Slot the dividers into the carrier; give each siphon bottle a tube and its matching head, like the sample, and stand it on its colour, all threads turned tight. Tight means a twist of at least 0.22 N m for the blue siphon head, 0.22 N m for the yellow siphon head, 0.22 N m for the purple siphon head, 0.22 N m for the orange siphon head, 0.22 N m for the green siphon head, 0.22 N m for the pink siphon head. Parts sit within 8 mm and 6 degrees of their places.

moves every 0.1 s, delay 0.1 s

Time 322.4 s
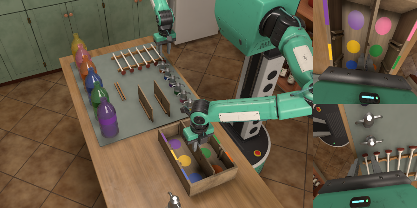C545 R510740588500600500408500461037e491655674 L538744432499600500592501539005e625658415

hold
L502500501500500500529
L502499501
L501497500
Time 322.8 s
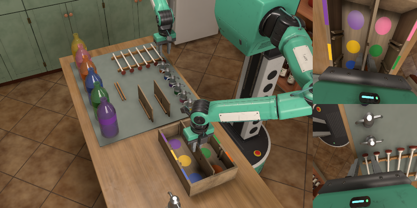C545 R510740588500600500408500461037e491655674 L538744432499600500592501539026e625658415

L501494500
L501489501
L500483501
L499470503
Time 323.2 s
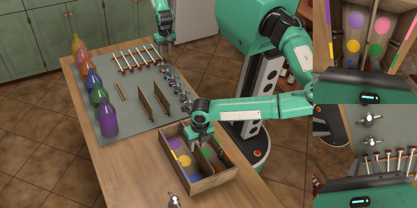C545 R510740588500600500408500461037e491655674 L538741432499600500592501539034e626657415

L496462508
L485468523
L473481538e461488505
L465490547
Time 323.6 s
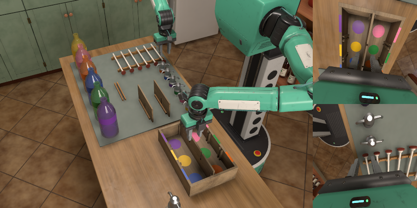C545 R511739588500600500408500461037e491655674 L534728439499600500592501539034e625654415

L463494551
L464497551
L465497551e445495518
L465496551
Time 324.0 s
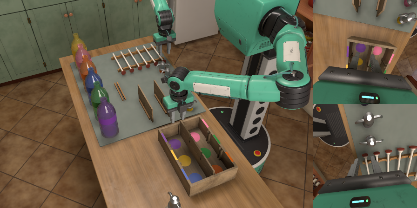C545 R510740588500600500408500461037e491655674 L520726457499600500592501539034e603651419

L464496551
L464497550
L464496550e451499530
L465497550e453499533
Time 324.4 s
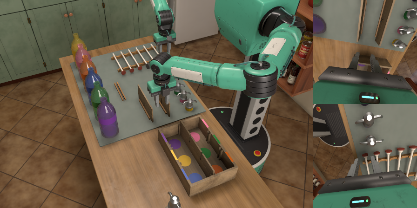C545 R510740588500600500408500461037e491655674 L502725481499600500592501539034e581649429

L465498550e453502537
L466503548e457505538
L468507545
L476509534
